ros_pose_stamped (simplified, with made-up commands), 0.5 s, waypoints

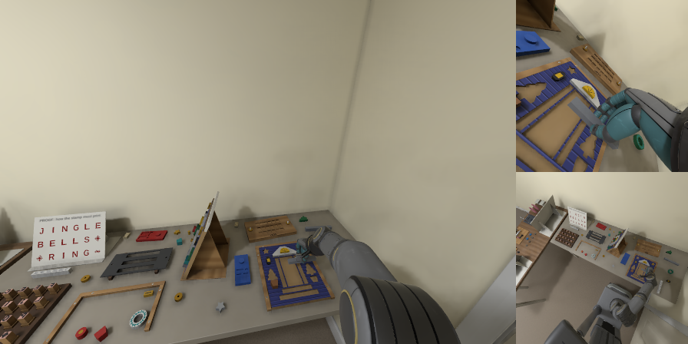R 475 -104 79, 0 0 -100, 100 -1 0, 10, tips 12 28 104, 19 50 105, 5 51 105. Base. Camera 30 143 643, 91 -15 -39, -17 -99 0
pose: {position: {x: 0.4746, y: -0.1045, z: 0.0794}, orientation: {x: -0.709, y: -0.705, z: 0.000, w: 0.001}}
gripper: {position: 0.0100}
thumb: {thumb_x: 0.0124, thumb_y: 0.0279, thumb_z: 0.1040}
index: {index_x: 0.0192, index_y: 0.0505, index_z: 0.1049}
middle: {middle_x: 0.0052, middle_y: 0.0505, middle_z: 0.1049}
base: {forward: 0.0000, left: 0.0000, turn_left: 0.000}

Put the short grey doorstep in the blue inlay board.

pose: {position: {x: 0.4744, y: -0.1039, z: 0.0796}, orientation: {x: -0.709, y: -0.705, z: 0.000, w: 0.001}}
gripper: {position: 0.0000}
thumb: {thumb_x: 0.0144, thumb_y: 0.0429, thumb_z: 0.0990}
index: {index_x: 0.0192, index_y: 0.0435, index_z: 0.1029}
middle: {middle_x: 0.0048, middle_y: 0.0439, middle_z: 0.1019}
base: {forward: -0.0687, left: 0.0418, turn_left: -0.002}
